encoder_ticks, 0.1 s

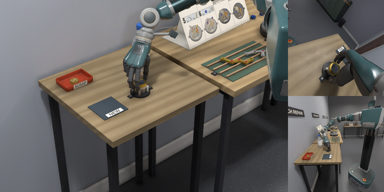R joints 74 70 -97 91 120 -49 -67, 493 -288 46, -1 -1 -100, 35 94 -2, 54, tips 15 12 124, 24 81 125, 7 81 125, -10 40 66, -22 39 60. Torso joints 672. Base. Camera 275 1134 946, 12 -82 -56, -99 -14 -1
2893,2844,945,3078,3408,1495,1287,54,15,12,124,24,81,125,7,81,125,-10,40,66,-22,39,60,672,0,0,2048

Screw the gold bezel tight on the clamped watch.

2879,2752,991,2943,3461,1257,986,53,16,12,124,24,80,125,7,81,125,-10,40,66,-21,39,60,672,0,0,2048
